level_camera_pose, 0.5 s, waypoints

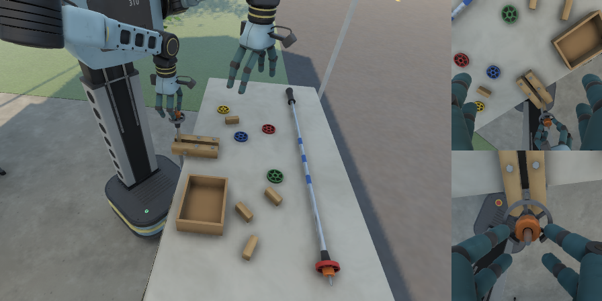R -160 471 679, 0 100 0, -19 0 -98, 35, tips 18 -25 131, 19 26 131, -19 25 131, -19 -25 130. L 85 283 575, 0 100 0, -66 0 -75, 112, tips 19 66 131, 19 -66 131, -19 -66 131, -19 66 131. Base. Camera 1399, 4 69 72, 100 -6 0
R460618420500600500481500402035t500500500i500500500m500500500r500500500 L521571394500600500434500425112t500500500i500500500m500500500r500500500 B500500500

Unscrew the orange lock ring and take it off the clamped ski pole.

R464618424500600500400500495035i500501500r500501500
